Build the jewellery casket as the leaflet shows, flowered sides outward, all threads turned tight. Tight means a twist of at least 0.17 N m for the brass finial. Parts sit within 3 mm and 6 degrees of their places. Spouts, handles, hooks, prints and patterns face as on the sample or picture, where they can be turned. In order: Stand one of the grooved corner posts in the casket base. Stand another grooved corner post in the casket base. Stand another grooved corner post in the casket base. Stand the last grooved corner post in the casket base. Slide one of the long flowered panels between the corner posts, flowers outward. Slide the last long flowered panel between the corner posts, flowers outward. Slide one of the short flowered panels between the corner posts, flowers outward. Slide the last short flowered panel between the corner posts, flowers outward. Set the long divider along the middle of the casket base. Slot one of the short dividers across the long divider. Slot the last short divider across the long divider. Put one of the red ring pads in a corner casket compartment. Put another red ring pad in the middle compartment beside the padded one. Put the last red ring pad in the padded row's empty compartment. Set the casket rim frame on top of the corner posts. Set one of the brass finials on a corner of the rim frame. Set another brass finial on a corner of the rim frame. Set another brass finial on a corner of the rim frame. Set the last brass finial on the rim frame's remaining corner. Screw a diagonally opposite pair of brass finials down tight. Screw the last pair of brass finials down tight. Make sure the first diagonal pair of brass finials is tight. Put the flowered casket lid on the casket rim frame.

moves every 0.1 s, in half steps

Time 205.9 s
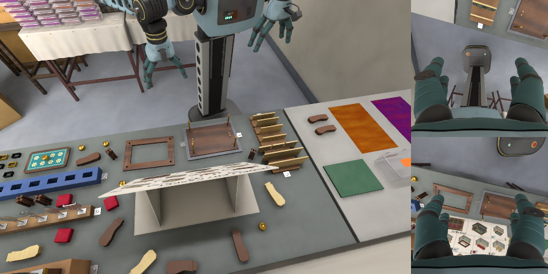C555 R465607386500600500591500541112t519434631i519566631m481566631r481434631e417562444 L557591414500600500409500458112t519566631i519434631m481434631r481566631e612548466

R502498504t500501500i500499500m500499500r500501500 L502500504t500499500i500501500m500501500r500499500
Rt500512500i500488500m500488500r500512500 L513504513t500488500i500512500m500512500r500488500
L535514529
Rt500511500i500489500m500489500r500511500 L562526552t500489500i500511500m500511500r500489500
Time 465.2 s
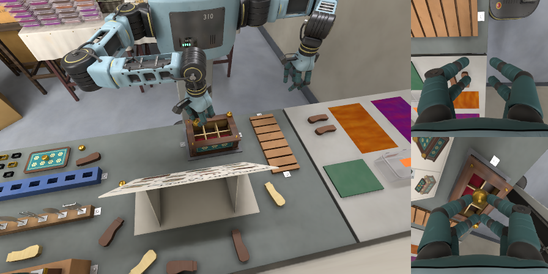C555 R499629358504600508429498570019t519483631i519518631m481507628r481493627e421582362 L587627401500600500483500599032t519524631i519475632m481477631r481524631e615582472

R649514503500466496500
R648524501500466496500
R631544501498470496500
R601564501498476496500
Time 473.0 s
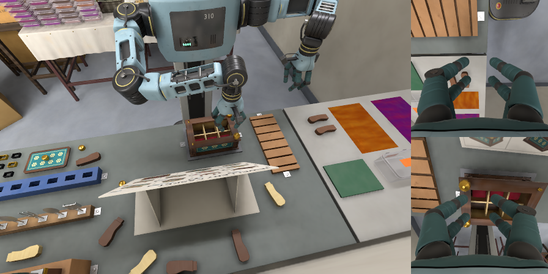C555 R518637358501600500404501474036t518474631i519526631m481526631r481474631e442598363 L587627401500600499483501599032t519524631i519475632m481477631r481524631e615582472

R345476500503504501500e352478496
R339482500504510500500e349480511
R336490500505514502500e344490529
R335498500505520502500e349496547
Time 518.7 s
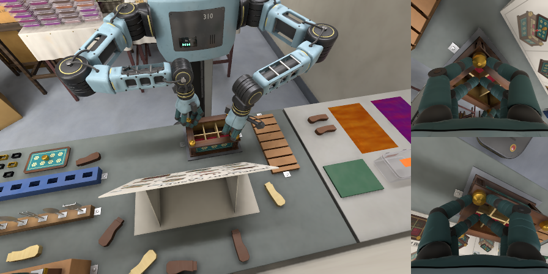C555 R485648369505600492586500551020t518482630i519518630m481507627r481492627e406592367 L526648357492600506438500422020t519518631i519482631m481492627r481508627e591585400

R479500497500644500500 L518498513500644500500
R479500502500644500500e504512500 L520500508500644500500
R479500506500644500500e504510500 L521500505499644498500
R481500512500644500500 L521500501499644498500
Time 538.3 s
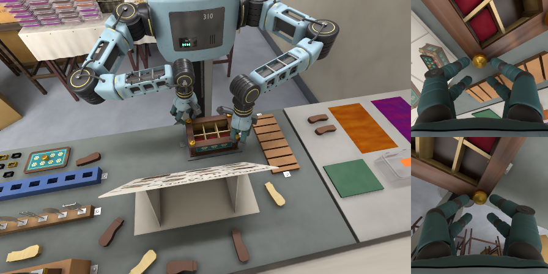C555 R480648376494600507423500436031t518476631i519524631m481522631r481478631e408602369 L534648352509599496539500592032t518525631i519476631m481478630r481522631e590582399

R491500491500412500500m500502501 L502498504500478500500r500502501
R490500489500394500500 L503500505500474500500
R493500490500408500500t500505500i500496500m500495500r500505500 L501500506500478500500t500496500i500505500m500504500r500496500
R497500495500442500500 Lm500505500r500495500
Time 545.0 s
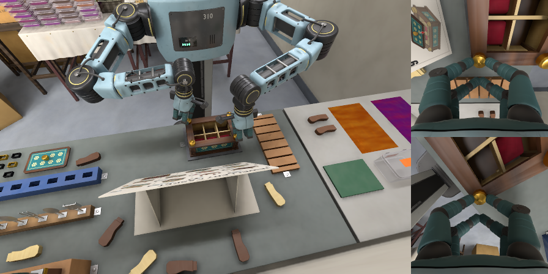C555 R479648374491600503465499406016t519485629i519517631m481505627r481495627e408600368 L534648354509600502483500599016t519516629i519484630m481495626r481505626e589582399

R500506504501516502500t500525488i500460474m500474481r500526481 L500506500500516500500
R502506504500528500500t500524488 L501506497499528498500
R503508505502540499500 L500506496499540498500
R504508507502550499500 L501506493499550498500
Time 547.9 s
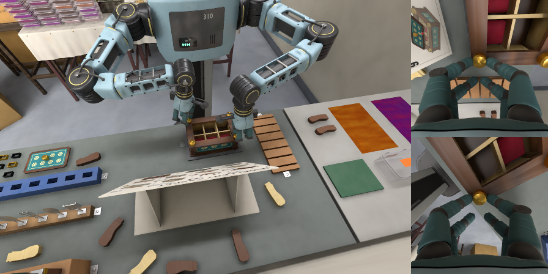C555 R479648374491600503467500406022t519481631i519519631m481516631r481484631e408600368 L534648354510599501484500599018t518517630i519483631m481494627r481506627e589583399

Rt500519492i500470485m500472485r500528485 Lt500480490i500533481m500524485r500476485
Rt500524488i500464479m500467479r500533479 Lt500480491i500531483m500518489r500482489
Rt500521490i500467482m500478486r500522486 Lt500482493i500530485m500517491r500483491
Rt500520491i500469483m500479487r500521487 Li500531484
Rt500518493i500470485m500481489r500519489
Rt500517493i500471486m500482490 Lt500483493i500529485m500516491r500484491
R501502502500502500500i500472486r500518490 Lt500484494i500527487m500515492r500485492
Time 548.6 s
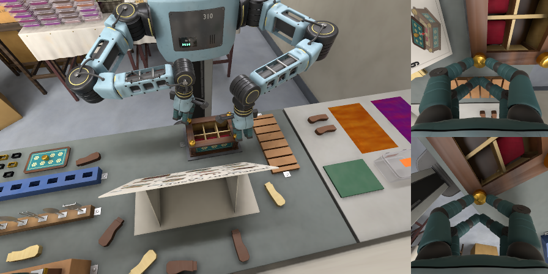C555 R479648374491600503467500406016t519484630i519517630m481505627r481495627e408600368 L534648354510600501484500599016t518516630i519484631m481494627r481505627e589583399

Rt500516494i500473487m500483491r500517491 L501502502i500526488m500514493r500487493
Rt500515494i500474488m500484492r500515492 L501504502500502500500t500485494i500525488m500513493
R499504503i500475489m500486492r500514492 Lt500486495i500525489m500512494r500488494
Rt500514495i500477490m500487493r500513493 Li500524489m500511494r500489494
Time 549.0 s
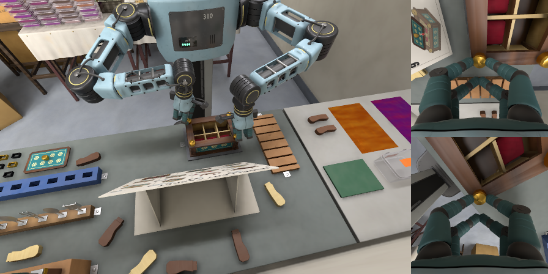C555 R479648374491600503466500406017t519484630i519517630m481505628r481495627e408600368 L534648354510600501485500599017t518517630i519483631m481494627r481505627e589583399

Rt500513496i500478491m500488494r500512494 Lt500487495
Rt500512496i500479491m500489494r500511494 Li500523490m500510495r500490495
R501504502500502500500t500519491i500468483m500480487r500521487 L501504502t500480491i500533482m500520488r500480488
R501506502500504500500t500524487i500462476m500473480r500527480 L501506502500504500500t500475487i500539474m500526481r500474481
R501506502501510502500t500525487i500461475r500528479 L500506500500512500500i500540474m500527481r500473481
R502506504501522502500m500472480 L501506497499522498500t500475488
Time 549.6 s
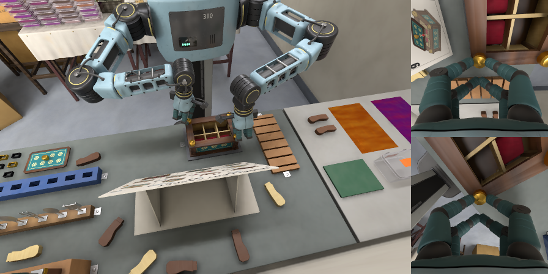C555 R479648374491600503464500407016t519485629i519517630m481505627r481495627e408601368 L534648354509600501487500599016t518516629i519484631m481495627r481504627e590583399

R503506505501534502500i500461475 L501506497499534498500m500527481r500474481
R504506507500546500500 L502506495501544497500
R504506507500552500500 L501506493502552499500
R502506508501556502500 L499506494502556499500
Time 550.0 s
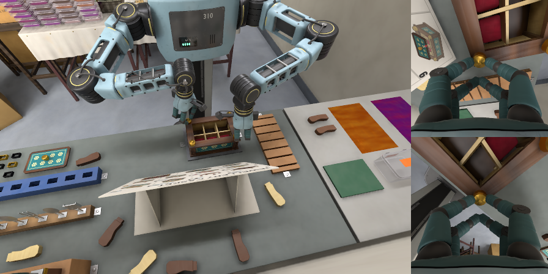C555 R480648375493600505444500417015t518486629i519517630m481505627r481495627e408602369 L534648353509600499510501600015t519516629i519484630m481495627r481504627e590582399

R500508509503548501500t501519492i500464479m500476484r500524484 L497508495499548498500
Rt501517493i500467482m500479487r500521487 L501508497499530498500
Rt501515495i500472486m500482490r500518490
Rt501511497i500478491m500488494r500512494
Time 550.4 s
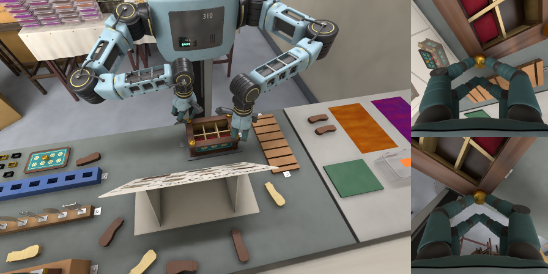C555 R480648376494600506428500430015t518485629i519516630m481505627r481495628e408603369 L534648352508600496530501595014t519515629i519486630m481495627r481504627e590582399

R499508503t500508498i500484494m500493497r500507497
Rt500506499i499487496m500496498r500504498 L504508500501502497500
hold
Rt501505498i500490497m500497498r500503498 Lt499481491i500530483m500521486r500479486
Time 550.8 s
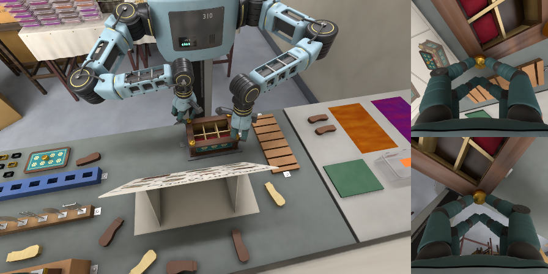C555 R480648376494600506428500431016t518484630i519516630m481506628r481494628e408603369 L533648352509600496531501595013t519515629i519486630m481494627r481504627e590582399

R499506503502498504500t500502499i500497499m500499499r500502499 L505506502501498497500t500493498i500511496m500508496r500493496
R499504503502496504500t500499500i500501500m500501500r500499500 L505504502501494497500t500501500i500498500m500499500r500501500
R499504503501496502500t500497500i500503500m500503500r500497500 Lt500503500i500497500m500497500r500503500
Rt500495500i500505500m500504500r500495500e499492498 Lt500505500i500496500m500495500r500504500
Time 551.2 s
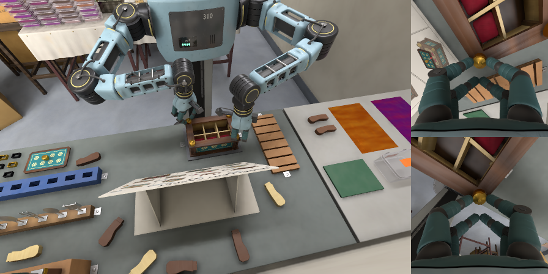C555 R480648376493600507429500429021t518481630i519519630m481508628r481492628e408603369 L534648352509600497528500596020t519518630i519483630m481492628r481507627e589582399

R499502503t500492501i500507501m500512502r500488502 Lt500507501i500494501m500489502r500512502
Rt501493501i500508501m500513502r500487502 Lt499508501i500493501m500488503r500513503
Rt501498501i500502501m500511502r500489502 Lt499504501i500495501m500489503r500512503
R499498503500496500500 L500498504498496501500t500499501i500498501m500493502r500508502
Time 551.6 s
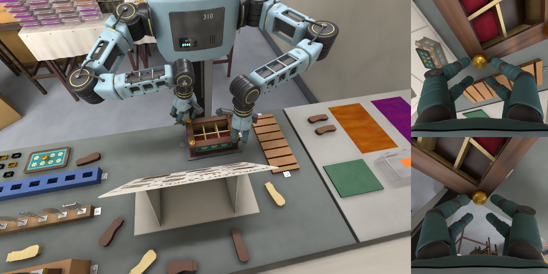C555 R480648376493600507430500429033t519475631i519525631m481521630r481479630e408602369 L534648352510599497528500596033t518526631i519476631m481480630r481520630e589582399

R497500499500476500500m500504501r500496501 L501498506498474501500m500496501
R496500497500456500500 L502498508500450500500t500498500
R495500494500440500500 L501500511500432500500m500498500
R496500493500438500500t500505500i500495500m500496500r500504500 L499500512500428500500t500495500i500506500m500505500r500496500
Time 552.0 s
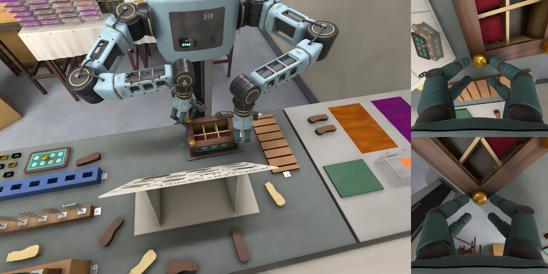C555 R479648375492600505450500414031t519476631i519524631m481523631r481477631e408601369 L534648354510600500500500600030t519523631i519476631m481477631r481522631e590583399

R497500495498454501500 L500500509500448500500m500505500
Rt500505500i500495500m500496500r500504500 L501500506t500495500i500506500r500496500
Rt500504500i500495500m500496500r500504500 Lt500498500i500502500m500501500
R499500503t500502499i500496499m500497499r500503499 Lt500497499i500506498m500504499r500496499
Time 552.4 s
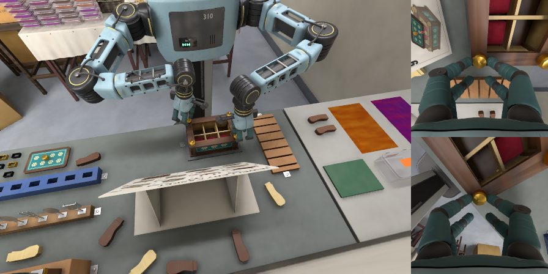C555 R479648374491600503464499407022t519481631i519519632m481518631r481482631e408600368 L534648354510600502482500598022t519519631i519481632m481482631r481518631e590583399

R499502503t500505498i500491497m500493498r500507498 L501502502t500494497i500511496m500509497r500492497
R499506503t500508497i500487495m500489496r500511496 L501504502t500491497i500514495m500512496r500489496
R499506503500502500500 L499506503t500492497i500513495
R499508503t500509497i500486495m500493497r500507497 L499508503500502500500t500491497i500513495r500494498
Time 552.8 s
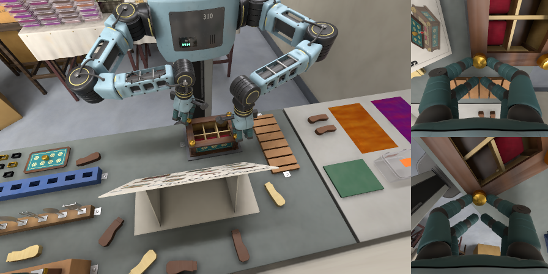C555 R479649374491600503463499407019t519482630i519518631m481508627r481492627e408601368 L534649354510600501482500598020t519518630i519482631m481493627r481508627e590583399

Rm500497499r500503499
Lt500492498
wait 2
Rt500515494i500476489m500489494r500511494 L501506502t500485494i500525489m500511494r500489494
Rt500525488i500463479m500476485r500524485 L503506501t500476488i500537478m500524484r500477485
R499508503t500528485i500459473m500473480r500527480 Lt500472486i500542473m500528480r500473481
R499506503503502501500t500528485i500459473m500473481r500527481 Li500542472
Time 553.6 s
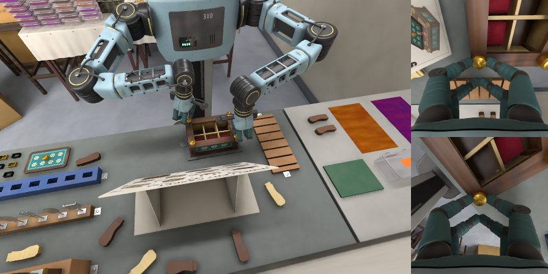C555 R479649374491600502463499407018t519483630i519517630m481505626r481495626e408601369 L534649354509600501483500599018t519517630i519483630m481496626r481505626e590584399

hold
L503506501499502498500r500474481
R499506503501504502500 L503506501499504498500
R499506503501508502500 L503506501499508498500
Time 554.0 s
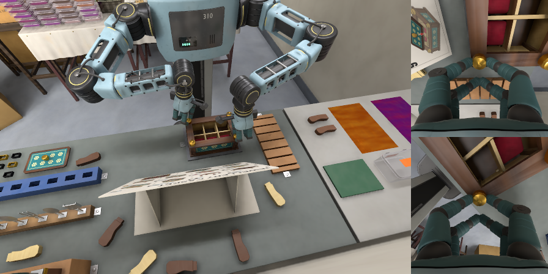C555 R479649374492600502461499408017t519483630i519517630m481505626r481495626e408601369 L534649354509600501485501599018t519517630i519483630m481496626r481505626e590584399

R500506504503518501500 L504506498502516499500
R501506506503528501500 L503506496502528499500e499492498
R502506508503540501500 L504504496501540497500
R504506509503550501500 L504504494499548498500
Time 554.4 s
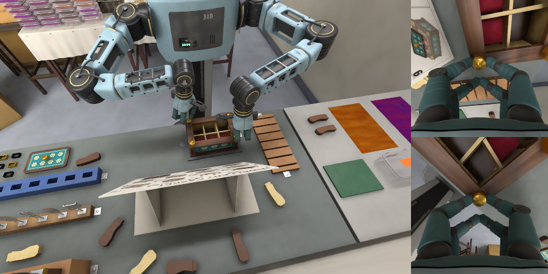C555 R479649375493600504447499415017t518483630i519517630m481505626r481495626e408602369 L534649354509600500501500600017t520516629i519483630m481496626r481505626e589583399

R503506510504556503500 L503504492499554498500
R504506509503554501500 L503504492499554498500
R504506507503540501500 L505504493499540498500
hold
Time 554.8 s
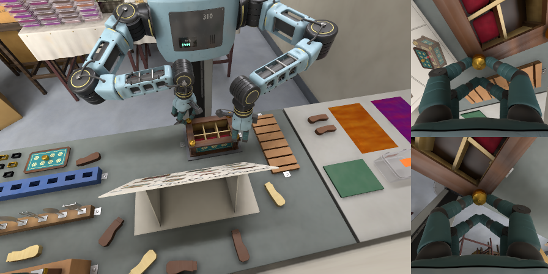C555 R480649376494600506427500432017t518483630i519517630m481505626r481495626e408603369 L534649353510600497527500596017t521516629i519482631m481496626r481505626e589582399

hold
hold
hold
R504500498503500501500t501515495i500477490m500486492r500514492 L500498500500500500500t499486495i501524489m500514492r500486492
R504494498503496501500t500499500i500499500m500501500r500499500e503490496 L500492500500498500500t500499500i500499500m500501500r500499500
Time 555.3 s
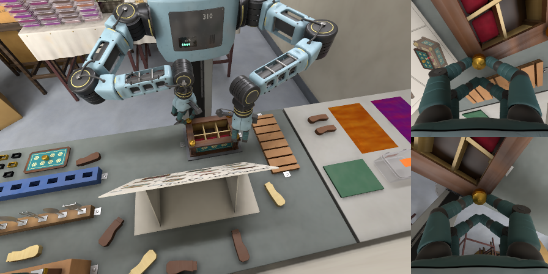C555 R480649376494600507426500433017t518483630i519517630m481505626r481495626e408603369 L534649353510599497527500596017t521516629i519482631m481495626r481505626e589582399

Rt500498500i500502500m500502500r500498500 Lt500502500i500498500m500498500r500502500
Rt500496500i500504500m500504500r500496500 Lt500504500i500496500m500496500r500504500
Rm500503500r500497500 Li500496500
hold
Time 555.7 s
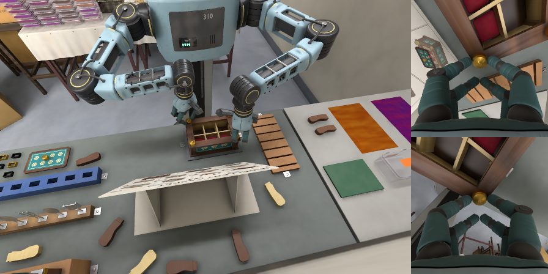C555 R480649376493599507427500432025t517479630i519521631m481509627r481491627e408602369 L534648352510599497527500596026t521520630i519479631m481492627r481509626e589581399

Rm500507502r500493502 Lt500501500
Rt501499500i500501500m500510503r500490503 L499498503m500499500r500501500
Ri500501500m500511503r500489503 Lt499500500m500492502r500507502
R499496503t501498501m500508503r500492503 L499496503t498501501m500489503r500510503
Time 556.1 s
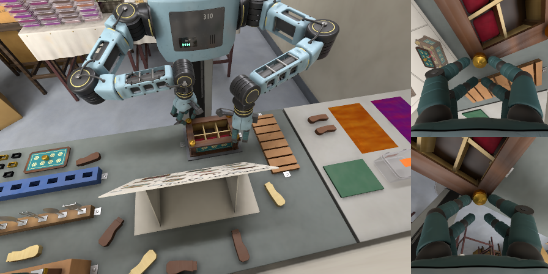C555 R480648376493599508427500432028t518478630i519522631m481517629r481483629e408602369 L534648352510599497527500596028t521521630i519477631m481489627r481511627e590581399

R499478503497500499500i500501501m500506502r500494502 L499478503501500502500t498502501m500489503r500510504
R499458503494500496500 L501458502501500506500m500492503r500508503
R499448503489500492500 L501448502502500513500
R497452504487500488500 L501450502505500518500m500497501r500503501
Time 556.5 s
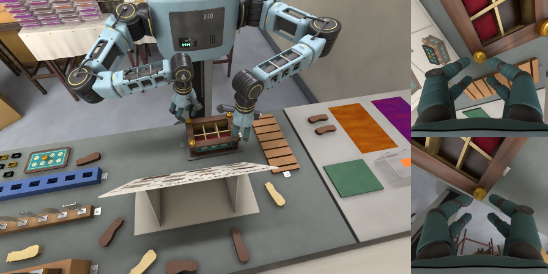C555 R480643376496600505427500432030t519476631i519523631m481523631r481477631e407600369 L534643352506600498527501596030t519523631i519477631m481479631r481521631e591580400

R499466503488500490500 L503466501
L501482502502500508500
Lm500499500r500501500
L501500502501500502500
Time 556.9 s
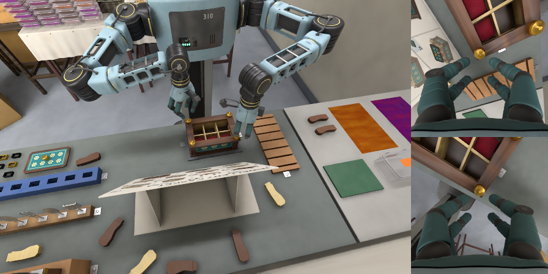C555 R480639376500600499427500432030t519476631i519523631m481523631r481477631e406598369 L534639352500600499527501596030t519523631i519477631m481477631r481523631e593579402

hold
hold
hold
R500480500500486500500 L498492505500478500500
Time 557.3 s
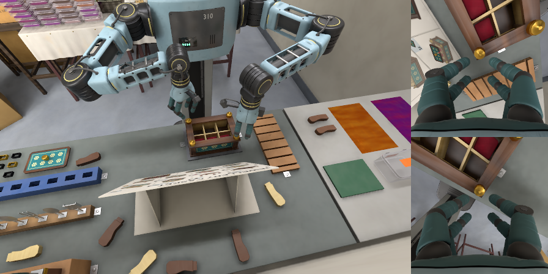C555 R480639376500600500427500432030t519476631i519523631m481523631r481477631e406598369 L534639352500600500527500596030t519523631i519477631m481477631r481523631e593579402

R501462497502470499500e503466492 L496486509500454500500
R504452491502438499500e501450488 L494484514498424501500
R506458486502412499500 L492488520498402501500
R508468480501390497500 L491492522496384502500
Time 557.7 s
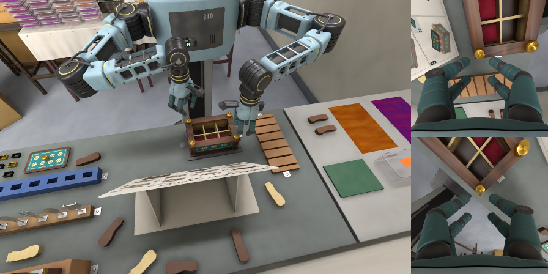C555 R481632374500600500450500413030t519476631i519523632m481523631r481477631e406592367 L534637354500600499490501599030t519523631i519477631m481477631r481523631e593578403

R510480479501380497500 L490494525497374504500
R509488478501374497500 L490496525497370504500
R509494478499372498500 L490498525499368503500
R509496478500372496500 L490500525500368504500e501494502
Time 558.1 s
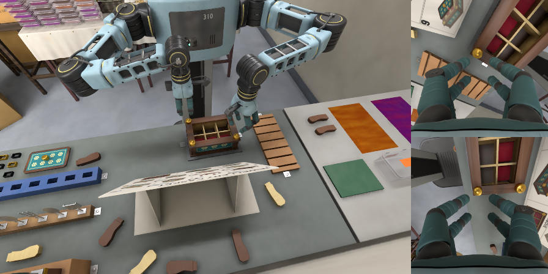C555 R482630370501600502521502402030t519476631i519523632m481523631r481477631e407591367 L532636358500600497424502565030t519523631i519477631m481477631r481523631e595578404

R509498478500372496500 L489500523498368505500
R509498478500370496500 L489500523498370505500
R509498478497370495500 L489498523498370505500
R510498479497370495500e507496496 L490498525498370505500
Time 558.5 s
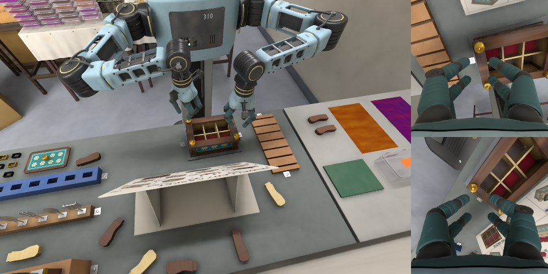C555 R484629366502600503583500444030t519476631i519523632m481523631r481477631e408591366 L530636362499600496400499494030t519523631i519477631m481477631r481523631e595577404

R509498478497372495500e507494496 L490498525499368507500
R509498478497372495500e507496496 L490498525499368507500
R509498478499372494500e507496496 L490498525499368507500
R510500479498372492500 L489500523499368507500
